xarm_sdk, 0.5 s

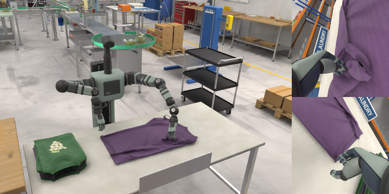R 389 -202 876, -31 -2 -95, 95 3 -31, 34, tips 13 16 104, 17 62 105, 3 63 105, -10 63 103. L 700 231 829, 21 11 -97, -63 77 -5, 0, tips 13 -39 105, 18 -46 107, 4 -34 103, -11 -38 102. Base. Camera 1994 -744 1925, -78 45 -43, 49 87 2
right.set_servo_cartesian([389.4, -201.6, 876.3, -162.1, 0.5, 91.7])
right.set_gripper_position(359)
right.move_thumb(12.9, 15.8, 104.2)
right.move_index(17.3, 62.3, 105.1)
right.move_middle(3.2, 62.6, 105.2)
right.move_ring(-10.4, 62.7, 102.7)
left.set_servo_cartesian([700.3, 231.1, 828.5, -177.3, 13.3, -140.1])
left.set_gripper_position(0)
left.move_thumb(12.9, -39.0, 104.7)
left.move_index(18.1, -46.1, 106.6)
left.move_middle(3.9, -34.2, 103.3)
left.move_ring(-10.7, -37.8, 102.3)
base.move(0.0, 0.0, 0.0)

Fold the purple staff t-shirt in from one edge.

right.set_servo_cartesian([389.2, -201.5, 876.3, -162.1, 0.5, 91.7])
right.set_gripper_position(362)
right.move_thumb(12.8, 15.9, 104.2)
right.move_index(17.3, 62.8, 104.7)
right.move_middle(3.2, 62.5, 105.3)
right.move_ring(-10.4, 62.7, 102.6)
left.set_servo_cartesian([687.7, 246.4, 857.7, -173.3, 13.0, -139.2])
left.move_thumb(18.0, -72.2, 85.9)
left.move_index(15.9, -24.0, 95.9)
left.move_middle(4.9, -29.3, 100.4)
left.move_ring(-10.7, -38.4, 102.3)
base.move(0.1, 0.0, 0.0)
